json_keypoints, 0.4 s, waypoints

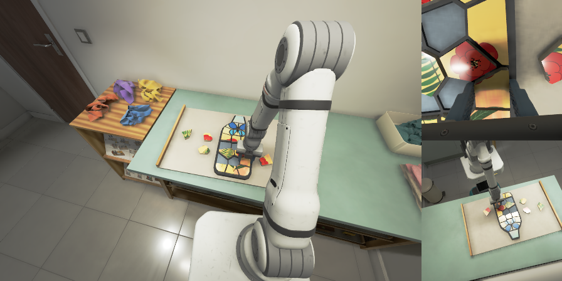R 444 23 38, 1 0 -100, -13 -99 0, 47. Base. Camera -1 157 739, 62 5 -79, 9 -100 0
{"arm": {"points": [443.1, 22.4, 158.3, 448.1, 55.8, 38.5, 439.6, -10.3, 38.2]}, "base": [0.0, 0.0, 0.000]}

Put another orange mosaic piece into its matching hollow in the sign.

{"arm": {"points": [444.5, 22.5, 156.8, 449.3, 63.4, 36.9, 438.9, -17.8, 36.7]}}
